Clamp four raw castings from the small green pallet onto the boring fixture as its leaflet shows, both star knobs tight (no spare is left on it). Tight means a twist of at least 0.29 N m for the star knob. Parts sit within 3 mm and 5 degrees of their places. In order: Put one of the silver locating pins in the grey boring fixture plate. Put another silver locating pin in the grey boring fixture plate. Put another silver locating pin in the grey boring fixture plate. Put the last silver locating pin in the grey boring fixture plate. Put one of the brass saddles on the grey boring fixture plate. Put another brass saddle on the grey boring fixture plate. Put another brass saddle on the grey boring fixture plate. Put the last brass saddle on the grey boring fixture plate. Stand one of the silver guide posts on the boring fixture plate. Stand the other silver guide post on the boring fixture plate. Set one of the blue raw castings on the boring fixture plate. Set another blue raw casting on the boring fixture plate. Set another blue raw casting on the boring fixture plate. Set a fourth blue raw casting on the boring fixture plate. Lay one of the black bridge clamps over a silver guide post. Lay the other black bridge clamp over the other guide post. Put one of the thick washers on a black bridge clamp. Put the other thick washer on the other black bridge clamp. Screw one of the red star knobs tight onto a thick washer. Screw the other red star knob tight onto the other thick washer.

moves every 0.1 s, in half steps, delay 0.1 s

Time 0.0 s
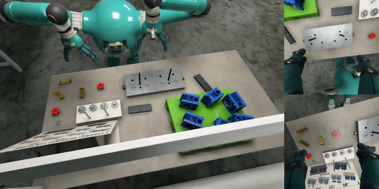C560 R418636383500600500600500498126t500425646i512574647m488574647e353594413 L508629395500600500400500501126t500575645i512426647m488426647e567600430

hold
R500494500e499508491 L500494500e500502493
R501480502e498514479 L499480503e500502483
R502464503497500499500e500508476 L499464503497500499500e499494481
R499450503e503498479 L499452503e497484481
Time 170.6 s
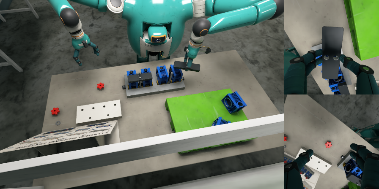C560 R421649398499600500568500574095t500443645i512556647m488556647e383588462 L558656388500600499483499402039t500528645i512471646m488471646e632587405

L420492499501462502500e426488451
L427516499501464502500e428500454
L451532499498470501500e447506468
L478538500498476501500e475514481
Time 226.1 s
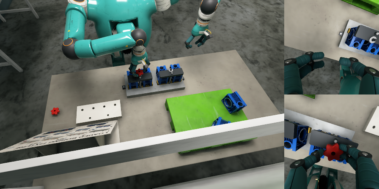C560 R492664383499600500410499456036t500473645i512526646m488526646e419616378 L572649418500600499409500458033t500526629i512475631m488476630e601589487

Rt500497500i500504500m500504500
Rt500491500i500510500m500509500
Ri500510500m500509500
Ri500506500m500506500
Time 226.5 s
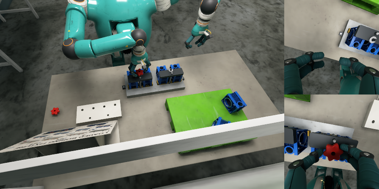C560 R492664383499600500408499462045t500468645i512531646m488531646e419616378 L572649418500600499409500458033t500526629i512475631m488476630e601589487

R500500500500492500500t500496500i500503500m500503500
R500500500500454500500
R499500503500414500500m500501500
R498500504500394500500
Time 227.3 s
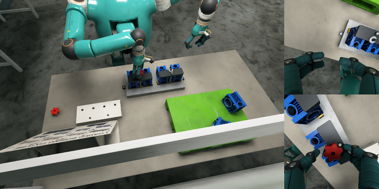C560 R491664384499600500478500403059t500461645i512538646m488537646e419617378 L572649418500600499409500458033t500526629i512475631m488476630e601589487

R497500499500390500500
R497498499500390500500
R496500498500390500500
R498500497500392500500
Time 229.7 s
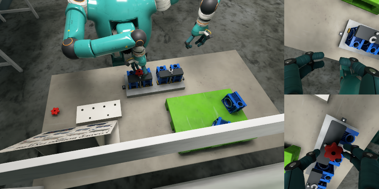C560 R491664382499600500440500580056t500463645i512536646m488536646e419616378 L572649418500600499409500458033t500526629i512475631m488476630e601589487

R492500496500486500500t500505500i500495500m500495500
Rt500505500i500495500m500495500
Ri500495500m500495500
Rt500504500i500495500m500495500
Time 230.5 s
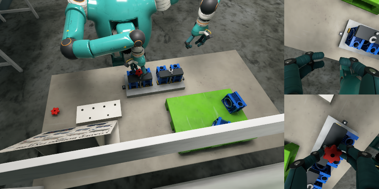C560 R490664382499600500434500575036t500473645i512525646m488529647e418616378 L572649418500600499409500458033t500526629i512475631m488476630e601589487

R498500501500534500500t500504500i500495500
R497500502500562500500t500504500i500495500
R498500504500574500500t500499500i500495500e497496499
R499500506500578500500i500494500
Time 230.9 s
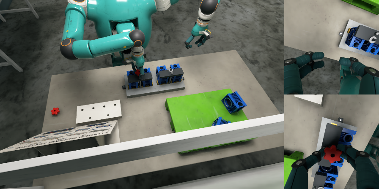C560 R490664382499600500460500592032t500476646i512522647m488529647e417616377 L572649418500600499409500458033t500526629i512475631m488476630e601589487

R501500504500578500500i500493499
R501500504500578500500i500493499
R502502503499578498500i500492499
R501502502499576498500
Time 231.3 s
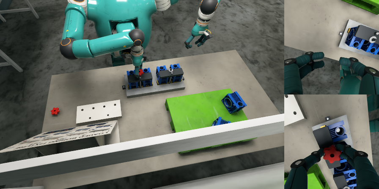C560 R489664383499600500518500598033t500474646i512520648m488529647e417616377 L572649418500600499409500458033t500526629i512475631m488476630e601589487

R501500502500578500500i500492499e500496500
R503502501500578500500i500492499
R503502501500578500500i500491499
R503500501500578500500i500490498
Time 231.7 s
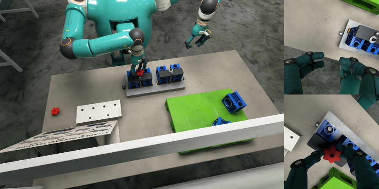C560 R490664384499600500568501573033t500473646i512518648m488529647e417616377 L572649418500600499409500458033t500526629i512475631m488476630e601589487

R504500499500578500500i500490498
R504502499500578500500t500501500i500489498
R503502498500578500500t500501500
R502502496500578500500t500506498i500490496m500496499e502494499
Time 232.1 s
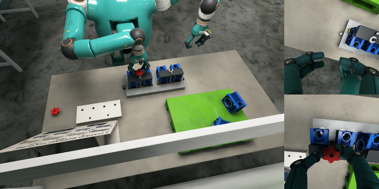C560 R491664385499600500597501523032t500472646i512515649m488529647e418616378 L572649418500600499409500458033t500526629i512475631m488476630e601589487

R501502497498578501500t500520493i500481491m500485496
R501502497498578501500t500532486i500472485m500476492
R502500496500578500500t500534484i500468483m500476492
R502500496500578500500i500467483m500477492
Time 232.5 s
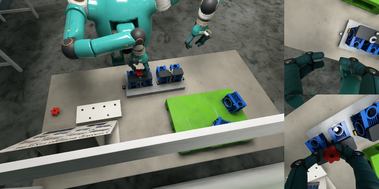C560 R492664385499600500594501466027t500475645i512515648m488524645e419616377 L572649418500600499409500458033t500526629i512475631m488476630e601589487

R502500496500578500500t500533484
R501500497500574500500
R499500498500546500500
R499500498499516503500
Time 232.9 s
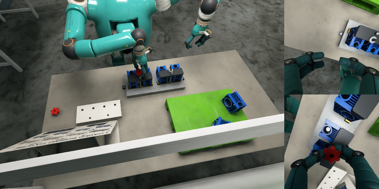C560 R492664384500600500563500422026t500476645i512515648m488524645e419616378 L572649418500600499409500458033t500526629i512475631m488476630e601589487

hold
R497500499500500500500
hold
hold
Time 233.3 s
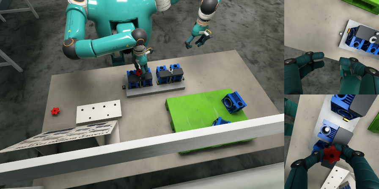C560 R492664384500600500561500421026t500476645i512515648m488524645e420616378 L572649418500600499409500458033t500526629i512475631m488476630e601589487

R499500498501530502500
R501500497501560502500
R501500497500570500500e503494501
R501500497500572500500
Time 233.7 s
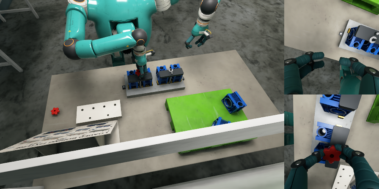C560 R493665384499600500536500407026t500476645i512515648m488524645e420617378 L572649418500600499409500458033t500526629i512475631m488476630e601589487

R501500497500572500500
R499500498501572502500
R499500498501572502500
R499500498500574500500
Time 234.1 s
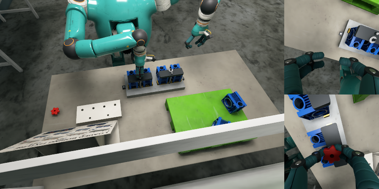C560 R493665383499600500484499401026t500476645i512515648m488524646e420616378 L572649418500600499409500458033t500526629i512475631m488476630e601589487

R499500498500574500500
R499500498502574499500e497496499
R499500498502574499500
R497500499500568500500
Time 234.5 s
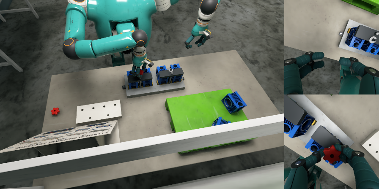C560 R493665382499600500435499424027t500475645i512515648m488524646e420616378 L572649418500600499409500458033t500526629i512475631m488476630e601589487

R498500501500544500500
hold
hold
hold
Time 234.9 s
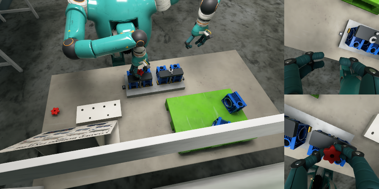C560 R492664382499600499419499442027t500475645i512515648m488525646e420616378 L572649418500600499409500458033t500526629i512475631m488476630e601589487

R501498502t500518494i500482493m500488497
Rt500501500i500499500m500499500
Rt500499500i500501500m500501500
Rt500497500i500502500m500502500
Rt500497500i500504500m500503500
Rt500492500i500511499m500507500
R499498503500502500500t500488500i500525497m500514500
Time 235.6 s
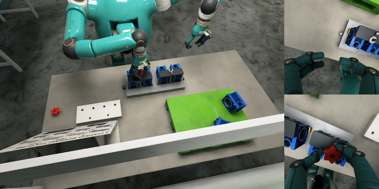C560 R493664382499600500418499443033t500472645i512517649m488528646e420616378 L572649418500600499409500458033t500526629i512475631m488476630e601589487

Rt500492500i500526496m500510500
R498500501t500497500i500522496m500503500
R500498500i500504499m500498500
R500478500i500495501
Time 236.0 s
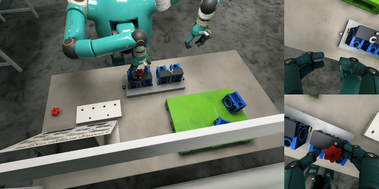C560 R492664382499600500418499443060t500462645i512542645m488539646e420616378 L572649418500600499409500458033t500526629i512475631m488476630e601589487

R497454499500496500500
R484442494500482500500i500495501e486458500
R469444490500468500500e468444500
R450458483500464500500e448458499
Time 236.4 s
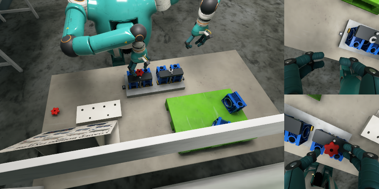C560 R491656382499600499421499439057t500463645i512537646m488536646e419611378 L572649418500600499409500458033t500526629i512475631m488476630e601589487

R434478477501462502500e437486499
R427490474501462502500
R426500475500462500500
R427508477500462500500
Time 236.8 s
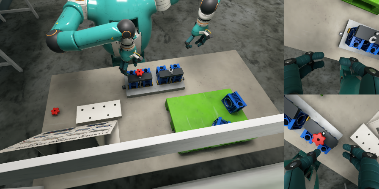C560 R478650377499600499441499419056t500463645i512536646m488536646e406605377 L572649418500600499409500458033t500526629i512475631m488476630e601589487

R428510476500462500500
R428514476501462502500
R428516476501462502500
R428518476500462500500
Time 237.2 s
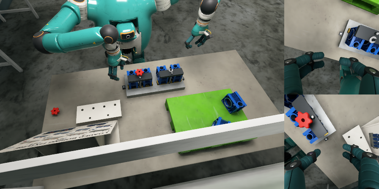C560 R462652372500600500467500406056t500463645i512536646m488536646e390608379 L572649418500600499409500458033t500526629i512475631m488476630e601589487

R428518476500462500500
R428520476500462500500
R429522478500462500500
R431522477501462502500
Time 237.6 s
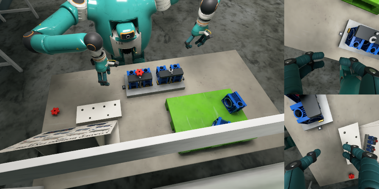C560 R446656367500600500495500400056t500463645i512536646m488536646e376611384 L572649418500600499409500458033t500526629i512475631m488476630e601589487

R431522477500460500500
R431524477500460500500
R429524478498462501500
R429524478498462501500e456498532
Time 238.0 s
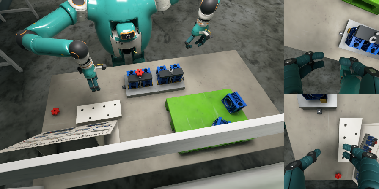C560 R431661362500600500524500403056t500463645i512536646m488536646e364613390 L572649418500600499409500458033t500526629i512475631m488476630e601589487

R431526477500462500500e459496532
R431526477500462500500
R431526477500462500500
R431526477500462500500
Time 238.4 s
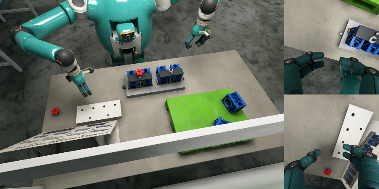C560 R416666356500600500551500414056t500463645i512536646m488536646e355613397 L572649418500600499409500458033t500526629i512475631m488476630e601589487

R431526477498462501500
R429526478498460501500
R431526479500460500500
R432526478500462500500
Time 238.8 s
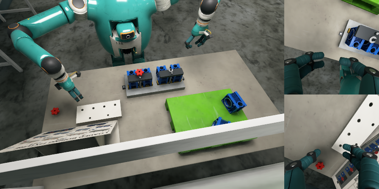C560 R401672351500600500573500432056t500463645i512536646m488536646e349614403 L572649418500600499409500458033t500526629i512475631m488476630e601589487

R433526475500462500500
R431528477499462503500
R432530478498462501500
R432530478500462500500
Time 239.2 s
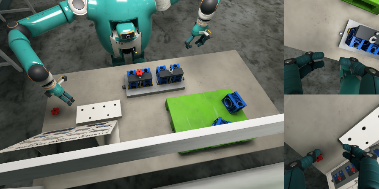C560 R386678346500600501590500456056t500463645i512536646m488536646e345615407 L572649418500600499409500458033t500526629i512475631m488476630e601589487

R432530478500462500500
R433532480498462501500
R438532479498462501500
R450530483498468501500
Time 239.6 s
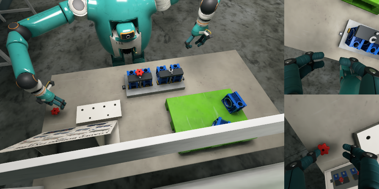C560 R372684341500600501598500483056t500463645i512536646m488536646e344617409 L572649418500600499409500458033t500526629i512475631m488476630e601589487

R468528488498476501500
R484518494
R494506499501496502500
hold
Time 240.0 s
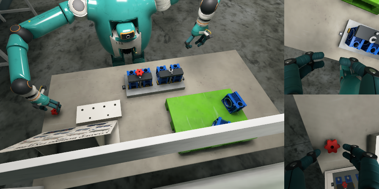C560 R364690338500600500600500500056t500463645i512536646m488536646e344620409 L572649418500600499409500458033t500526629i512475631m488476630e601589487

hold
R501516502
R501532504t500504500i500496500m500496500
R499538503t500505500i500495500m500495500
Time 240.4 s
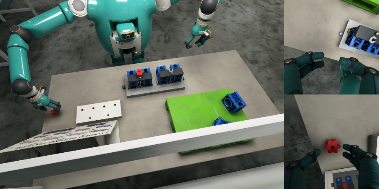C560 R364691339500600500600500501056t500463645i512536646m488536646e344620409 L572649418500600499409500458033t500526629i512475631m488476630e601589487

R500532500497500499500t500505500m500495500
R500520500t500505500i500495500m500495500
R502506499t500505500i500495500m500495500
Rt500505500m500495500
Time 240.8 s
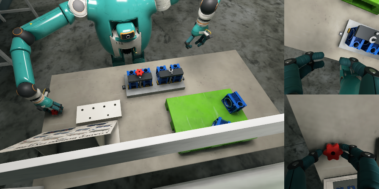C560 R364698339500600500600500501046t500468645i512531646m488531647e344623409 L572649418500600499409500458033t500526629i512475631m488476630e601589487

Rt500505500i500496500m500495500
Rt500499500i500496500m500495500
Rt500506498i500496499m500496499
Rt500520493i500486496m500486496
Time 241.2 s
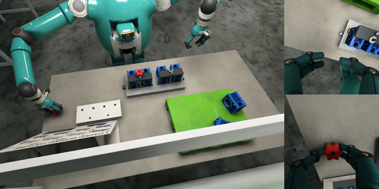C560 R364698339500600500600500501039t500471646i512527646m488526647e344624409 L572649418500600499409500458033t500526629i512475631m488476630e601589487

Rt500533486i500478492m500478492
Rt500533484i500475491m500475490
Rt500533485i500474491m500473490
R501496502t500531486
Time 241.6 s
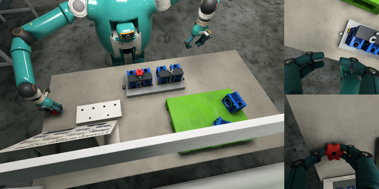C560 R364698339500600500600500501032t500476644i512526646m488525646e344623409 L572649418500600499409500458033t500526629i512475631m488476630e601589487

R507478503500494500500m500473490
R518460505500486500500
R547448512500476500500
R574446520500468500500
